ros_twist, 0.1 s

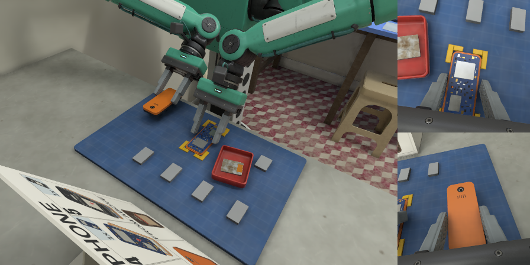R 459 127 54, 81 4 -58, 5 -100 -1, 47. L 487 276 27, 53 3 -85, 6 -100 0, 49. Camera 895 525 468, -61 -40 -68, -59 80 6

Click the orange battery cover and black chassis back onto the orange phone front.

right_twist: {linear: {x: 0.007, y: 0.143, z: 0.004}, angular: {x: 0.00, y: -0.03, z: 0.00}}
right_gripper: {position: 0.037}
left_twist: {linear: {x: 0.011, y: 0.075, z: 0.105}, angular: {x: 0.00, y: -0.09, z: 0.00}}
left_gripper: {position: 0.049}
